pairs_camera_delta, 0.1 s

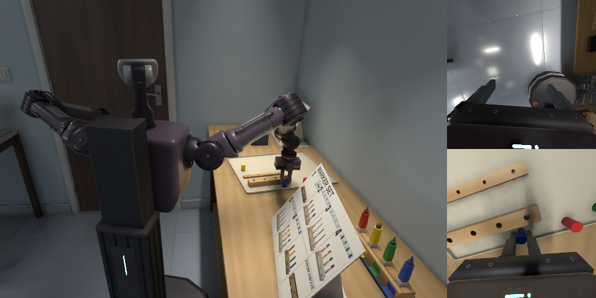R 292 153 1309, -3 91 41, 100 1 4, 21. L -591 101 1446, -2 91 41, 99 9 -14, 110. Base. Camera 706, 2 -91 -41

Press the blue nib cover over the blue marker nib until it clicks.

R: position x=+1 y=-2 z=-1 rotation rx=+0.1 ry=+0.0 rz=-0.1 grip=-9 | L: position x=+0 y=+0 z=+0 rotation rx=+0.0 ry=+0.0 rz=+0.0
